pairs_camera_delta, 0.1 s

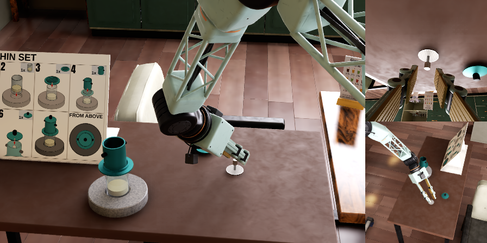R 138 85 1562, 46 32 83, -77 -33 55, 38. Camera 938, -1 -86 -52

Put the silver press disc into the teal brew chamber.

position x=+0 y=+0 z=+0 rotation rx=-0.1 ry=-0.1 rz=+0.0 grip=-28
